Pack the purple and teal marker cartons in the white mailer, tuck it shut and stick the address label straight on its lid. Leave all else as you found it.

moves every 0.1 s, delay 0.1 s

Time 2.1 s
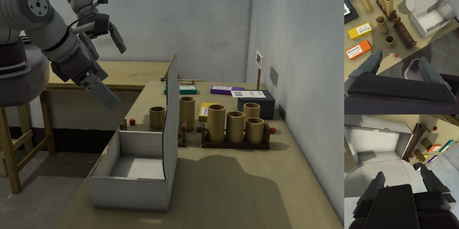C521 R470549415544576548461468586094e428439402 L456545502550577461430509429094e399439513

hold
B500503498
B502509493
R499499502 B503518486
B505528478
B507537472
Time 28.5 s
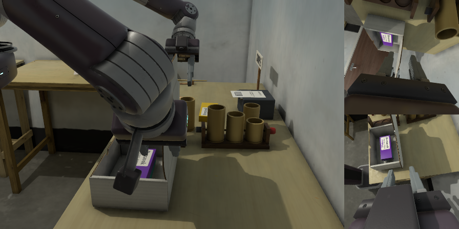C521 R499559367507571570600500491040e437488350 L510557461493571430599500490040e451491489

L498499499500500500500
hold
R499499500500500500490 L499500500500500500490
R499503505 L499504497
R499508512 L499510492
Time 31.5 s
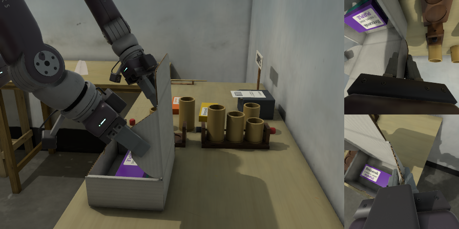C521 R490567385564573524535500406018e416466375 L498566447558573463553501585023e424468471

R498497510500523500500 L497498490501478500500
R499498510500520500500 L498499490501480500500
R500498511500518500500 L498498491500482500500
R501498510500517500500e510493519 L499498491500483500500e526476477
R502498508500516500500 L500497491501483500500
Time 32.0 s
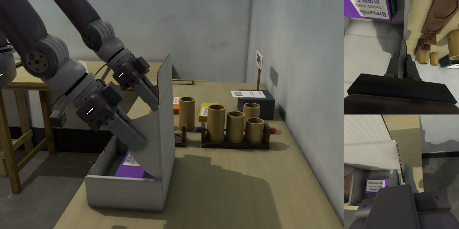C521 R488567390567574499498501400018e410468386 L496565441565574482522504597019e413472463

R505499506500515500500 L503503500505479500500
R503501505500513500482 L501504499503483500481
R501497503499509500500 L499498499501491499500
R499497500499503499500 L498497502
R498499500499500496500 L498499502500500496500
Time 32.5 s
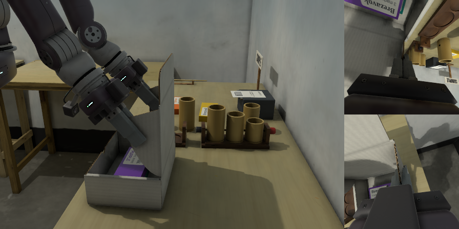C521 R489568392565574485478500403006e416465392 L496567441567574501498500600006e423464454

R497501500499500492500 L497501500499500492500
R494502500499500489500 L495503499498500489500
R492504501499499488500 L492504500498500488500
R491506501499499486500 L490506501499500486500
R490508501499500485500 L490508500499500485500
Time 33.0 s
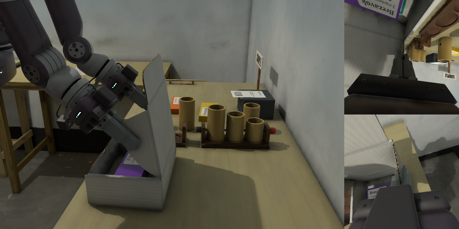C521 R486570392579560484478502402006e413472393 L493569442580560500498503600006e420472454

R491509501498499485500 L491509501499501485500
R491510500498498485500 L492510501499503485500
R491511500497496485500 L492511502500504485500
R492512499496495485500 L492512502501504485500
R493512499496496486500 L494512502501504486500
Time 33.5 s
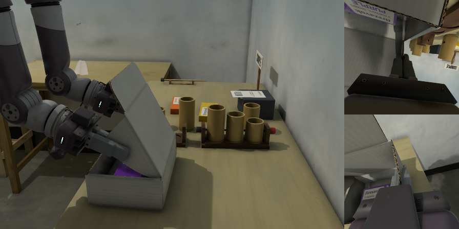C521 R481575392593533487485504401006e414489396 L488574443594533495504504600006e421488451

R494512498496496488500 L495511502501504487500
R495510498496496490500 L495510502501504489500
R496509498497497492500 L496508502502503491500
R497506499498499495500e510516502 L497505501502502495500
Le526505489
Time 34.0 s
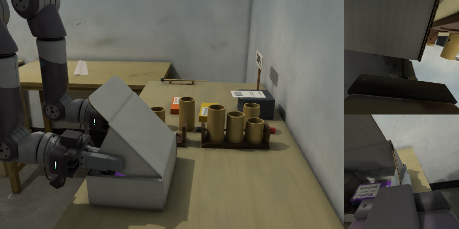C521 R479580391599514491491500400006e417503395 L486579444598513489511500599006e423503452

L500500500500500500500
L500500500e525498488
Le524498488
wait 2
L500500500500500501516
hold
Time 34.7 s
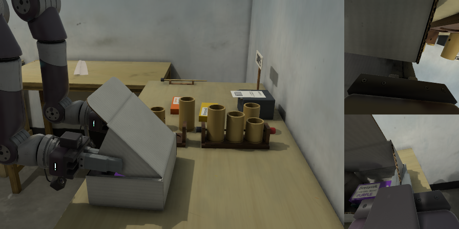C521 R479580391599514491490500400006e417503396 L486579444598514489511500599023e423503452

L499499500
L488497501e499497496
L474494503500500500534
L470490507502499500500
L472487511506499500500
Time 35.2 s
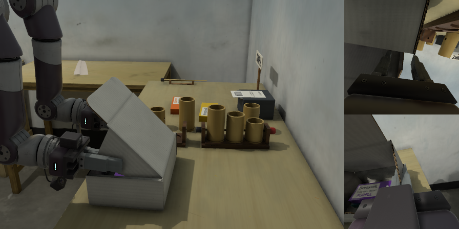C521 R479580391599513491490500400006e418504396 L478577445598515489511499599056e420500451

L481479520513497501500
L491470529520495503500
L498462530526495505500
L503455527530496507500
L510452517532497510500
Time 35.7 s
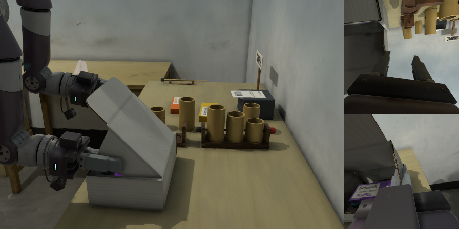C521 R479580391599513491490500400006e418504396 L473560459597525503507460591056e416477457

L515451507532499514500
L517451502532502517500
L516451499531504519500
L512464486528509520500
L508481470525515522500
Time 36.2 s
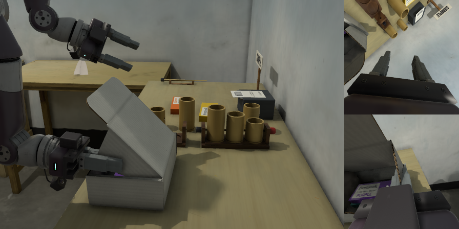C521 R479580391599513490490500400006e418504396 L481536458586548518533422553056e403446461

L506495456521520521500
L504504446516523520500
L502508443512525517500
L501508443508525513500
L501506451505521509500
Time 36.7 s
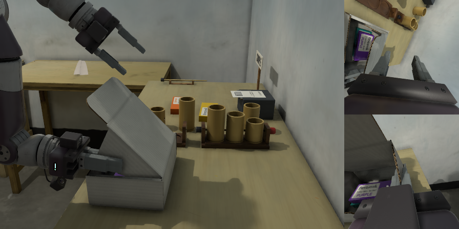C521 R479580391599514490490500400006e418503396 L483538430569572503572431506056e408441452

L501504461503517506500
L500502476501511503500
hold
hold
hold
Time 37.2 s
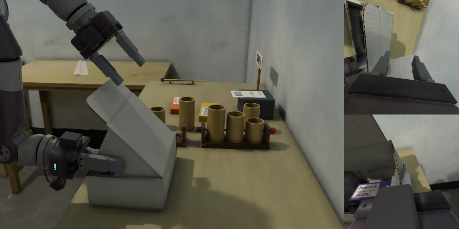C521 R479580391599514491490500400006e418503396 L483539419565576494576435492056e410442449

L485510504499501500500e493505504
L472520507499502499500
L474519506
L483516503
L488520502
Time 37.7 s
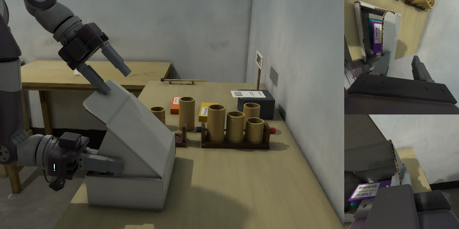C521 R478580391599513491491500400006e417504396 L473548421566575491574434492055e407445449

L492523502
R501498500500500501500 L497525502501500503500
L502526501501500504500
L506524501501500504500
R501498500 L509521500501500505500
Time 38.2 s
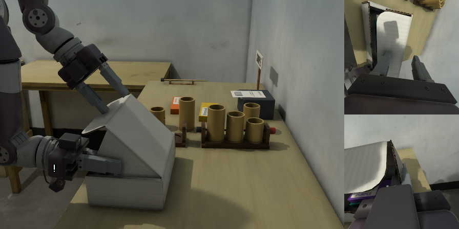C521 R478581391599513491491500400006e417504396 L474559421563577492577436491055e413453445

L510518500501500505500
L511516500501500503491
L511514500501500503500
L510511499500500503500
L506507500
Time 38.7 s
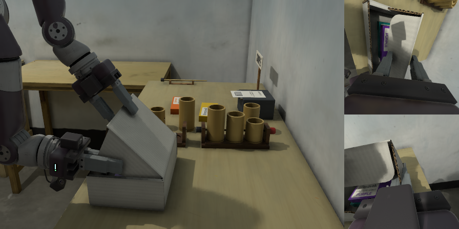C521 R479580391598515490490500400006e417503396 L479568421557582493582443490047e421458443

L503502500
hold
L500499500500500499491
hold
hold
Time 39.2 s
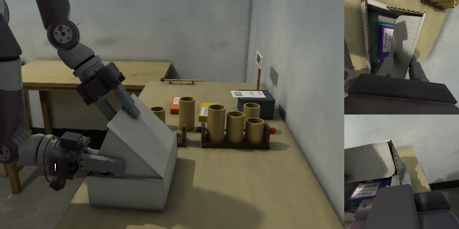C521 R479580391598515490490500400006e417503396 L480568421557582493581443490040e421459443

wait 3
R499499501500499499514
R499499501500499499511
hold
hold
R497499500500500500500
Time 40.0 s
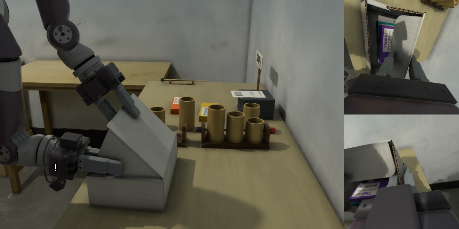C521 R479580391599514491491500400017e417504395 L480568421557582493581443490040e421459442

R488498501500500502500
R478497502500500504500e495491508
R472497503500500504500e497490511 Le498501500
R471498503501500504500
R472498503501500504500
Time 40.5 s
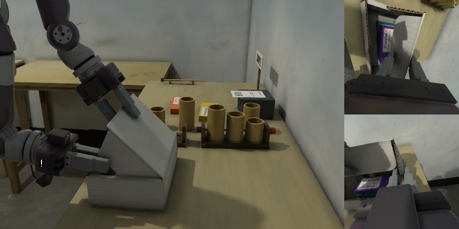C521 R469580392598520491491500400017e415499399 L480568421557582493581443490040e421459443

R476498502500500504500
R485499501e497496508
Re501500505
hold
hold
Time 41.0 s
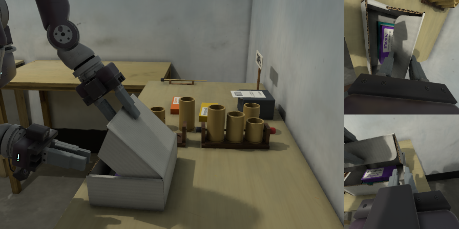C521 R461579393597524491491500400017e413497402 L480568421557582493581443490040e421459443

R497494483501500507500 L498501500500500499500
R495489467503500513483 L497503500500500497497
R497487465509498513500 L494506500500500496497
R500488470515495511500 L492509501500500496496
R504491482521493507500 L491511501500500496500
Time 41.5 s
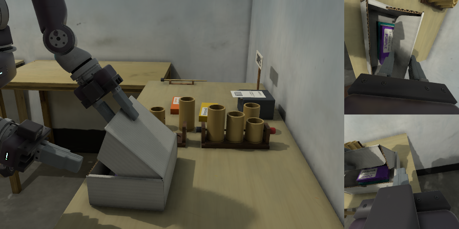C521 R460575381591541497493508401000e415481380 L479570421561579493579439491036e420462442

R508493493526492503500 L492512501499500496500
R510493498528491503500 L493512502499500496500
R510494499528489505500 L494512502500500496497
R509495498528488507500 L495511502500501497500
R508495498526487510500 L495509501500500499504
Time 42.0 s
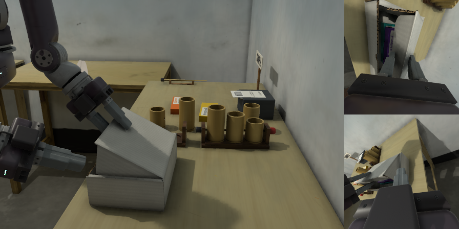C521 R465571377585541533505555417000e414479357 L475577421567574492573432491035e420469439

R507495499523486514500 L495507502502500508500
R507495498519486518500 L494505503503500518516
R507496498514487523500 L492503503503500523500
R507497497508489526500 L491502502502500523512
R506498495501492527500 L490503501501500516500
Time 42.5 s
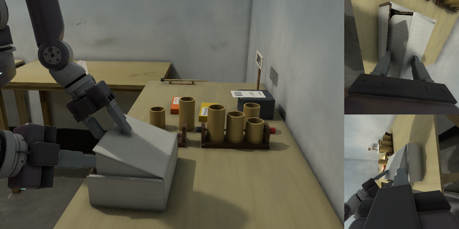C521 R469569375554550568494583444000e418475347 L471580422543590495590457489066e425464440

R505499494495496526500 L490505501500500508504
R504499495493498520500 L491511502500500501500
R503498497494499514500 L493515502500500496500
R501499499496500508500 L495516501499500494500
L496515501499501494500
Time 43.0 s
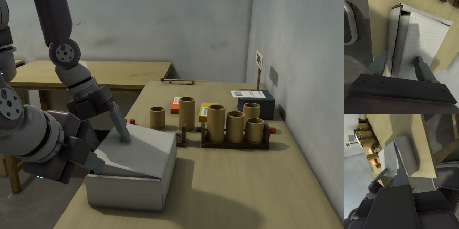C521 R471569372531570565471572437000e422469351 L468585422541591495590459489070e425468438

Re502500500 L498513501499501495500e494517501
L499510501499500496500
L499507501500500496500
L499505501500500498500
hold
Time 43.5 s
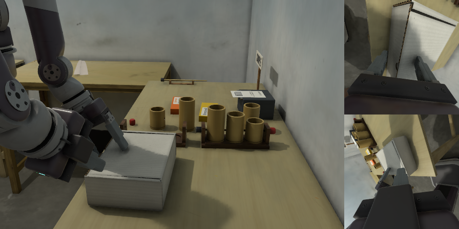C521 R471569372531571564470571436000e422469351 L468591422550587494586450489071e423475438

L499500502500500500500
L497488502500500497500
L496473502499500493500
L495462501499500491500
L495459501499500490500
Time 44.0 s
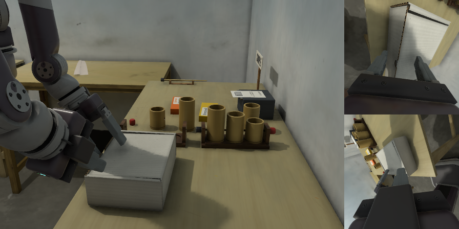C521 R471569372530570564470571436000e422469351 L467583422556583493582444490070e417468440

L496462501499500490500
R500499501 L497470501499500492500
L499483501
L500493501
L500498501
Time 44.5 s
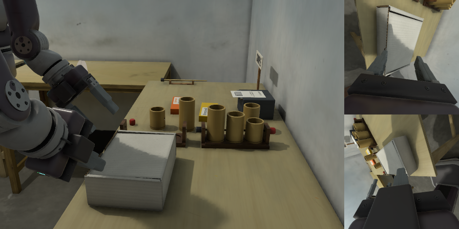C521 R471569372531570564470571436000e422469351 L465568422566575491574433490070e410460443

L499499501500500499500
L499499501
hold
hold
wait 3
L500499502
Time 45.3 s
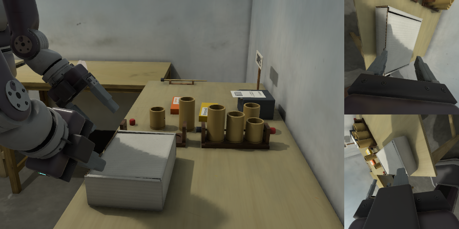C521 R471569372531570564470571436000e422469351 L465568422567574492574433490070e410460443

hold
hold
hold
B500504495
B499516481
B497532464
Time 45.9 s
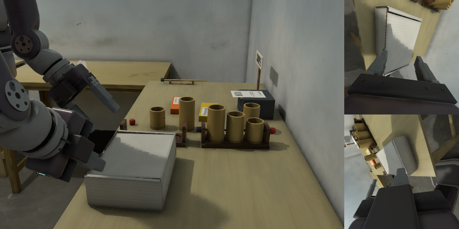C521 R471569372531570564469571437000e420469352 L466568422566574491573433489070e411460445

B497543451
L498499506 B497547446
B497544450
B498533462
B499517480
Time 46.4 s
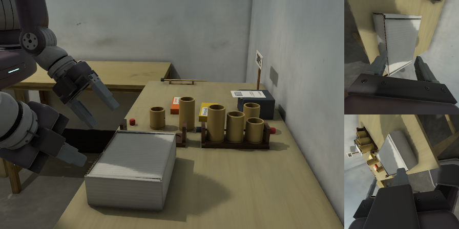C521 R461569377543571556458571443000e408469365 L465568428563574478570433476070e415460457

hold
hold
hold
hold
hold
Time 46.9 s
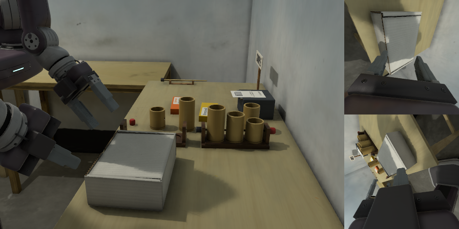C521 R460569375544570556457571444000e407469365 L465568426563574478570433475070e415460458

hold
hold
hold
hold
L511499516499499498462
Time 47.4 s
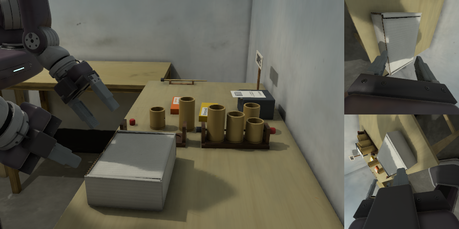C521 R460569376543570556457571444000e408469365 L465568426563574478570433475070e415460458

L523498533498498497500
L531497544497497496500
L535496551497496495500
L536494553497495494500
L537493554498495493500
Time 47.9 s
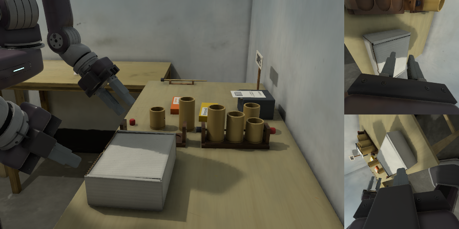C521 R460569376543570556457571444000e407469365 L483567449570568478565426482032e425461473

L537491554498495493500
L537490554497495493500
L537490554498494492500
L537492554498494491500
L539494554498494491500
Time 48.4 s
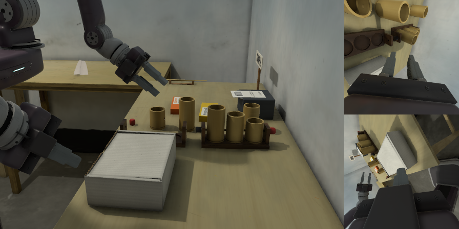C521 R460569376544570556457571444000e407469365 L501563476579558481557418491032e434465491

L540497554499494491500
L540502553499494490500
L540507551499494490500
L541513548500494491500
L541519545501494492500
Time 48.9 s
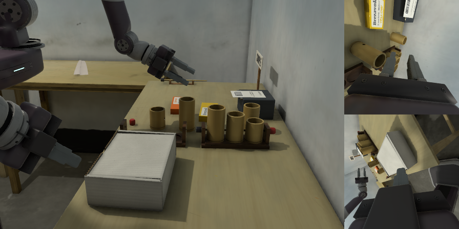C521 R460569376544571556457571444000e407468365 L524564504590543488543410498032e446479507

L541523542501495492500
L539526539501495493500
L532524532502496495500
L523518524502497496500
L511509513
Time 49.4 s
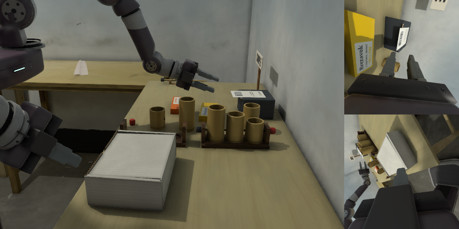C521 R460569376543571556457571444000e407468365 L546578525595532495532405499032e455503516

L502502504500498499500
hold
hold
hold
hold
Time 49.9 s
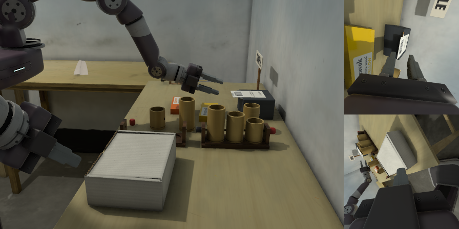C521 R460569376543571556457571444000e407469365 L548579527595531497531405499032e456504517

hold
L499498499
hold
hold
hold
L510505501
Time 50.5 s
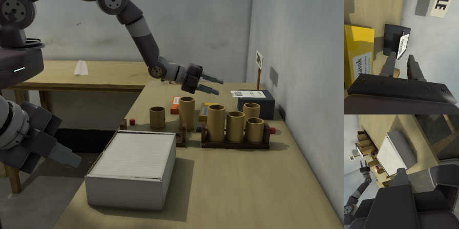C521 R460569376543571556457571444000e407468365 L548579526595531497531405499032e456504516

L520510502500501500500
L520510502
L517507501
L515505500
L513503499
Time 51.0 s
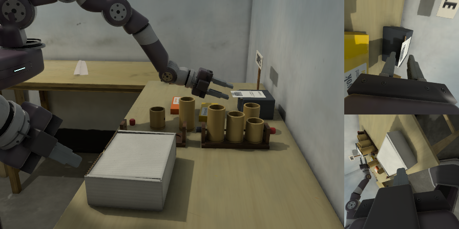C521 R460569376543571556457571444000e407468365 L559584527595531496531405499032e459514516

L507501499
L501499499501500500468
hold
hold
hold
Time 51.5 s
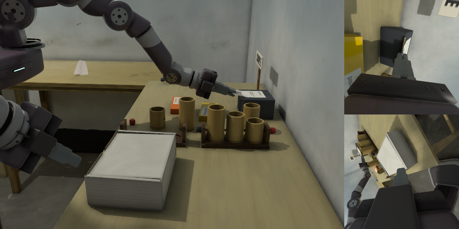C521 R460569376544570556457571444000e407468365 L561583527595530496530405498000e460516516

L497503500
L494494500500500502500
L489483500
L485470500
L487464499
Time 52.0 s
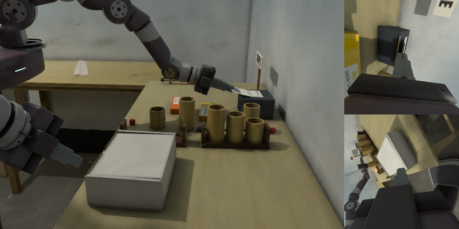C521 R460569376543571556457571444000e407468366 L557577527595531496531405499000e458506516

L486461495
L483460488499501500500
L476467473
L469477458498502500500
L465483450498503500500
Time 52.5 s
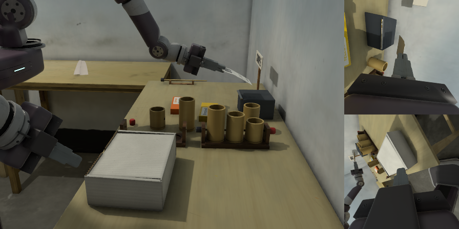C521 R460569376543571556457571444000e407469365 L545559516595531495531405500000e451485510

L465487448498503500500
L465490447497503500500
L465491447496503500500
L465492447496502499500
L465493447496502499500
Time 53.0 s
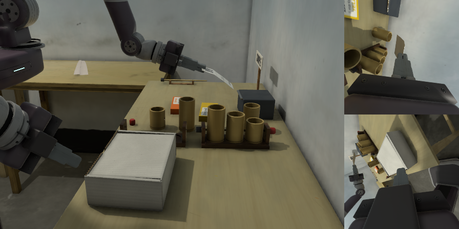C521 R460569376543570556457571444000e407469365 L526553487595530490531405504000e441474494

L464494447496503499500
L464495447496503499500
L464497447495503500500
L463501447495503501500
L463505448497503502500
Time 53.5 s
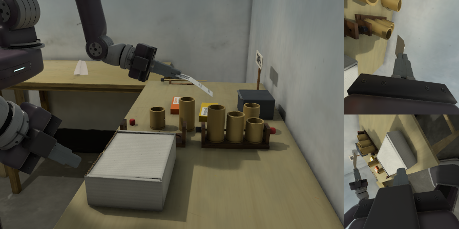C521 R460569376543570556457571444000e407469365 L506552458594530483531406511000e431470477

L463508449500502503500
L463511451504501502500
L462515452507501502500
L462516453508501501500
L462515455507500499500
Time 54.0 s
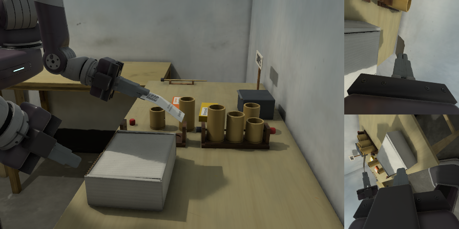C521 R460569376543571556457571444000e408469365 L485559431593534485535406502000e420473455

L466512461506500499500
L473509470505501500500
L485505484503501500500
hold
L500499501
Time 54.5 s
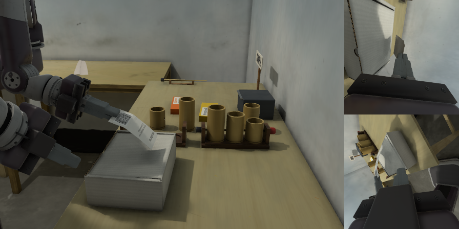C521 R460569376543570556457571444000e408469365 L474564418593534488534406495000e411478444

hold
hold
hold
hold
hold
